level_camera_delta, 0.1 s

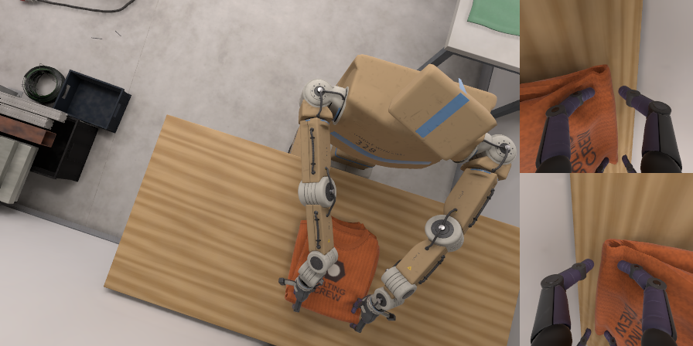R 136 1122 -360, -14 79 -60, 18 61 77, 35, tips 0 -27 146, 0 25 146. L 352 1121 -429, -24 79 -57, -30 -62 -73, 35, tips 0 27 146, 0 -25 146. Base. Camera 1216, 0 99 10, 100 0 0

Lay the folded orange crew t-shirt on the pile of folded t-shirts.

R500498498499500501508t500501500i500508501 L500499499499500501507t500500500i500493501 B500500500
